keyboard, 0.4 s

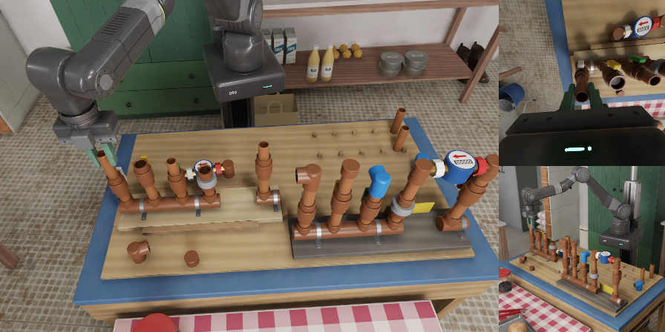R -338 537 501, 0 100 0, 100 0 5, 23. Base. Camera 763, -3 75 66, 100 3 0

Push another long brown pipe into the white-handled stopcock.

> d1 f13 w2 x23
